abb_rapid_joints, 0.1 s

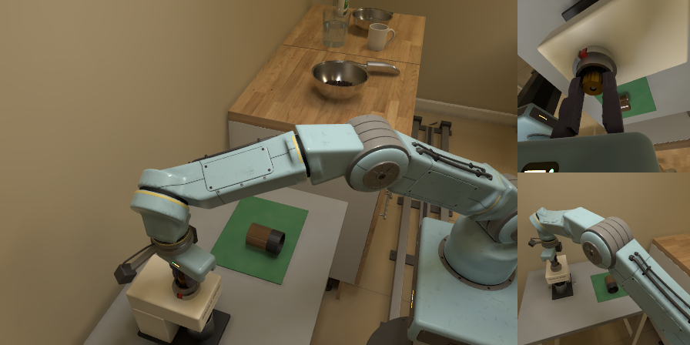R joints -35 54 -6 50 -22 91 108, 628 366 200, 0 1 -100, 97 -24 0, 22. Torso joints 513. Base. Camera 340 717 813, 27 -71 -65, -94 -35 0
MoveAbsJ [-35.0,53.9,-5.9,50.0,-21.7,90.6,107.7], vmax, fine, tool0;
g_MoveTo 21.8;
Set_torso [513.0];
Set_base [0.0,0.0,0.0];

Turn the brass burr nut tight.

MoveAbsJ [-37.3,53.4,-12.0,51.9,-16.5,90.3,131.4], vmax, fine, tool0;
g_MoveTo 0.0;
Set_base [0.0,-0.2,0.0];
